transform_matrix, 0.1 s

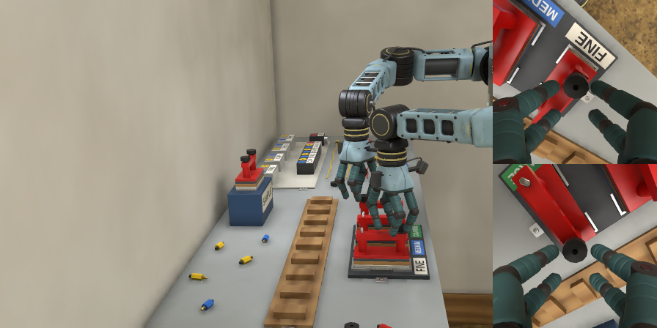R 448 89 107, 0 0 -100, 57 82 0, 33, tips 18 -24 131, 19 25 132, -19 24 131, -19 -24 131. L 370 331 106, 0 0 -100, -61 80 0, 32, tips 19 24 131, 19 -24 131, -19 -24 131, -19 24 131. Base. Camera 393 1741 596, 19 -95 -24, -98 -18 -6
right matrix: -0.820 0.572 -0.004 0.448 0.572 0.820 -0.002 0.089 0.002 -0.004 -1.000 0.107; gripper: 0.033; thumb: 0.018 -0.024 0.131; index: 0.019 0.025 0.132; middle: -0.019 0.024 0.131; ring: -0.019 -0.024 0.131
left matrix: -0.796 -0.606 0.003 0.370 -0.606 0.796 -0.004 0.331 0.000 -0.005 -1.000 0.106; gripper: 0.032; thumb: 0.019 0.024 0.131; index: 0.019 -0.024 0.131; middle: -0.019 -0.024 0.131; ring: -0.019 0.024 0.131
base: 0.000 0.000 0.000

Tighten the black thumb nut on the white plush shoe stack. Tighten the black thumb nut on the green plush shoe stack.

right matrix: -0.821 0.572 0.003 0.448 0.572 0.821 -0.003 0.089 -0.005 -0.001 -1.000 0.107; gripper: 0.022; thumb: 0.018 -0.018 0.132; index: 0.019 0.019 0.132; middle: -0.019 0.020 0.131; ring: -0.019 -0.019 0.131
left matrix: -0.795 -0.606 -0.007 0.370 -0.606 0.795 0.004 0.331 0.003 0.007 -1.000 0.105; gripper: 0.022; thumb: 0.019 0.020 0.131; index: 0.019 -0.019 0.131; middle: -0.019 -0.019 0.131; ring: -0.019 0.020 0.131
